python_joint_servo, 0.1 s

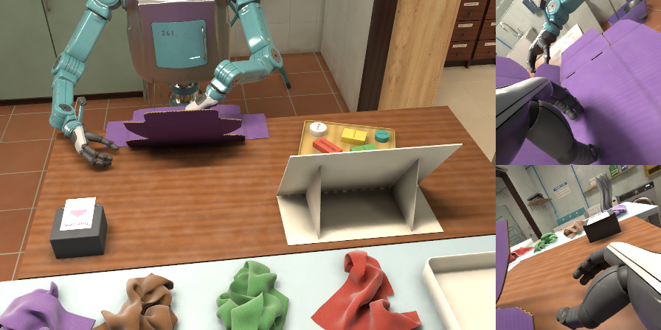R joints 42 35 -25 69 103 -33 8, 664 -234 874, 24 90 -37, 97 -23 6, 50, tips 15 14 124, 21 79 125, 4 80 125. L joints 59 15 -41 82 64 -81 -35, 548 39 857, 0 -1 -100, -22 97 -1, 53, tips 15 -12 124, 22 -80 126, 4 -80 125. Torso joints 249. Base. Camera 1976 25 1866, -77 10 -63, 13 99 0
right.servo_j([0.733, 0.615, -0.439, 1.206, 1.800, -0.584, 0.148])
right.gripper.move(0.050)
right.move_thumb(0.015, 0.014, 0.124)
right.move_index(0.021, 0.079, 0.125)
right.move_middle(0.004, 0.080, 0.125)
left.servo_j([1.031, 0.256, -0.710, 1.426, 1.112, -1.416, -0.616])
left.gripper.move(0.053)
left.move_thumb(0.015, -0.012, 0.124)
left.move_index(0.022, -0.080, 0.126)
left.move_middle(0.004, -0.080, 0.125)
torso.move(0.249)
base.move(0.000, 0.000, 0.000)

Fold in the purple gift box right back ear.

right.servo_j([0.739, 0.612, -0.439, 1.198, 1.800, -0.588, 0.146])
right.move_index(0.021, 0.080, 0.125)
left.servo_j([1.016, 0.255, -0.719, 1.412, 1.100, -1.398, -0.631])
left.gripper.move(0.055)
left.move_thumb(0.016, -0.012, 0.124)
left.move_index(0.021, -0.082, 0.126)
left.move_middle(0.004, -0.082, 0.125)
torso.move(0.248)
